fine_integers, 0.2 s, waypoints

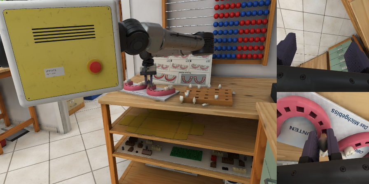R 384 -436 863, 0 0 -100, 43 90 0, 18. L 449 16 1141, 0 0 -100, 0 -100 0, 94. Base. Camera -672 17 1196, 89 -32 -32, -36 -93 -6
38365,-43631,86309,6852,30612,0,1787,44905,1595,114070,-31406,-9,-2,9400,0,0,0

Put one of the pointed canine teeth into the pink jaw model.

38509,-43603,84902,6823,30608,-9,1067,44857,1534,114033,-31418,-6,7,9400,4,4,1
